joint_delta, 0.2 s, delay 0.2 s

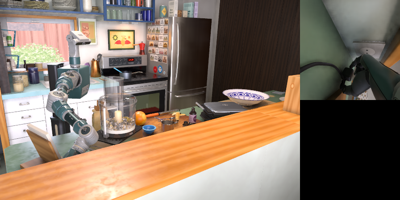R joints 67 77 -85 42 42 -72 36, 301 -833 27, -68 -21 -70, 33 -94 -3, 37, tips 16 11 124, 15 82 126, 6 43 74, -10 40 66, -21 39 60. Torso joints 715. Base. Camera 753 -1623 612, -10 96 -27, 99 10 1

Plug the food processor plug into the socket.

R535586549620522474556504t500498500i500502500m500500500r500500500l500500500 B500500500
